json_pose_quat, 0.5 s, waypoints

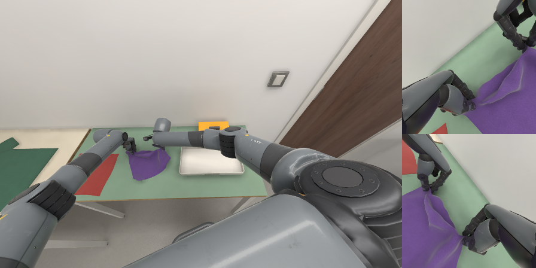R 637 26 56, -25 6 -97, 96 12 -24, 0, tips 17 35 123, 24 50 125, 6 46 123, -14 43 56. L 680 202 31, -25 5 -97, -89 39 25, 0, tips 16 -38 125, 24 -54 126, 6 -54 125, -14 -43 56. Base. Camera 122 -28 738, 59 -23 -78, -36 -93 0
{"right": {"position": [0.637, 0.026, 0.056], "rotation": [0.113, -0.661, -0.739, 0.062], "gripper": 0.000, "thumb": [0.017, 0.035, 0.123], "index": [0.024, 0.050, 0.125], "middle": [0.006, 0.046, 0.123], "ring": [-0.014, 0.043, 0.056]}, "left": {"position": [0.680, 0.202, 0.031], "rotation": [0.091, 0.546, -0.828, -0.092], "gripper": 0.000, "thumb": [0.016, -0.038, 0.125], "index": [0.024, -0.054, 0.126], "middle": [0.006, -0.054, 0.125], "ring": [-0.014, -0.043, 0.056]}, "base": [0.000, 0.000, 0.000]}

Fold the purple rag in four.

{"right": {"position": [0.637, 0.025, 0.056], "rotation": [0.112, -0.662, -0.739, 0.060], "thumb": [0.021, 0.063, 0.111], "index": [0.023, 0.033, 0.117], "middle": [0.006, 0.036, 0.116], "ring": [-0.013, 0.043, 0.056]}, "left": {"position": [0.680, 0.203, 0.032], "rotation": [0.088, 0.547, -0.828, -0.092], "thumb": [0.021, -0.072, 0.108], "index": [0.022, -0.034, 0.118], "middle": [0.006, -0.041, 0.116], "ring": [-0.013, -0.042, 0.057]}}
